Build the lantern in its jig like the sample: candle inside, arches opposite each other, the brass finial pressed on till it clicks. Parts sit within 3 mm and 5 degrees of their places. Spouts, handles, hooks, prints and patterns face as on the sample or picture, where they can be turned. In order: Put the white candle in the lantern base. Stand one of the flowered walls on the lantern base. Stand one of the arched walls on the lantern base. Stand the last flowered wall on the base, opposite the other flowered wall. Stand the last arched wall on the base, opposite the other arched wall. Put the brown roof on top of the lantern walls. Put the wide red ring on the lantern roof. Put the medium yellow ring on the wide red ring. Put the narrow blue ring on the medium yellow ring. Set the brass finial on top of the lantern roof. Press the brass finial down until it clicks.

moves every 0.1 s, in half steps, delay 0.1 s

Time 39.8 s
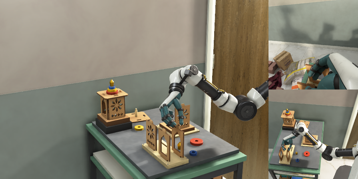C518 R543646578531574441411500454021t515529625i523565625m506564625r490540566l479539559e622645619

R503520499
hold
hold
hold
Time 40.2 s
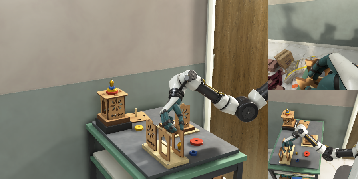C518 R544650578532574441412501453021t515529625i523565625m506564625r490540566l479539559e623647619

Rt500506500i500495500m500495500
hold
Rt500506500i500494500m500495500
Rt500506500i500494500m500495500
Rt500506500i500494500m500495500
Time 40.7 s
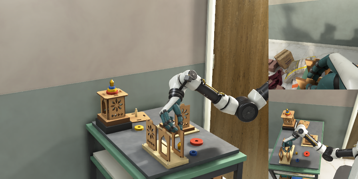C518 R544650578532574441412501453009t515535625i523559626m506559625r490540566l479539559e623647619

Rt500506500i500494500m500495500
Rt500503499i500498499m500499499
R502490497t501511496i499495498m499496498r500500499l500500499
R502482497t502518492i498492496m499493496r500500497l500500497
